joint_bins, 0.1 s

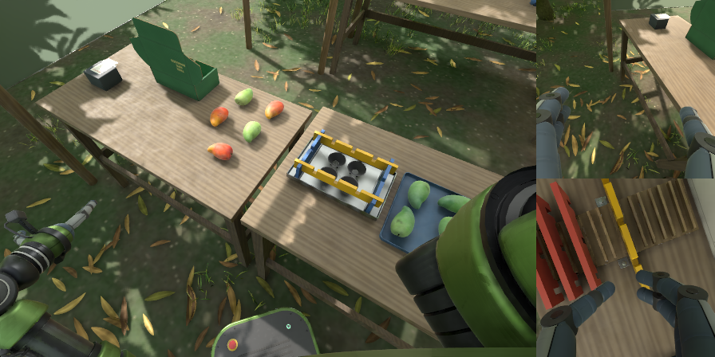R joints 85 50 46 1 -55 151, 106 -966 122, -29 -10 -95, -46 89 4, 25, tips 0 -21 145, 12 21 147, -12 20 147. L joints 41 -10 140 56 -91 69, 469 381 246, 77 28 -57, 34 -94 -1, 126, tips 0 75 145, 12 -74 147, -12 -74 147. Torso joints 665. Base. Head -16 57. Camera 96 -28 808, 53 -14 -84, -27 -96 -1

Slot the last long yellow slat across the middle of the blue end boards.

128 128 128 128 128 128 50 128 128 128 128 128 128 128 128 128 128 128 128 128 128 128 255 128 128 128 128 128 128 128 128 128 128 123 122 125 128 128
